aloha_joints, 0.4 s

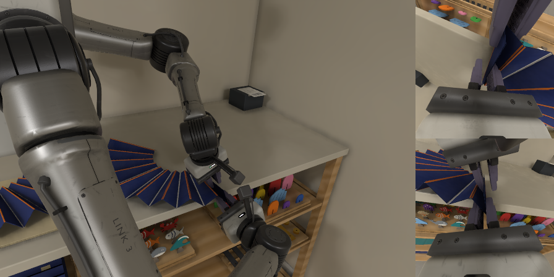R joints 5 45 -30 95 138 -63 55, 391 -200 845, 3 100 0, 93 -3 38, 10. L joints 82 -12 -113 94 63 -87 25, 393 -139 871, 38 17 -91, -92 -1 -39, 14. Torso joints 429. Base. Camera 19 -650 1315, 50 73 -46, 84 -54 7
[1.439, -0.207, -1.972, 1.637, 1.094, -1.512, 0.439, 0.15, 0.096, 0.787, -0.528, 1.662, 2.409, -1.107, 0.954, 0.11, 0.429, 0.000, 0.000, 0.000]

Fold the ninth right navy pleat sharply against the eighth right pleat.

[1.410, -0.167, -1.899, 1.563, 1.241, -1.477, 0.273, 0.20, 0.087, 0.791, -0.532, 1.668, 2.423, -1.085, 0.998, 0.23, 0.429, 0.000, 0.000, 0.000]
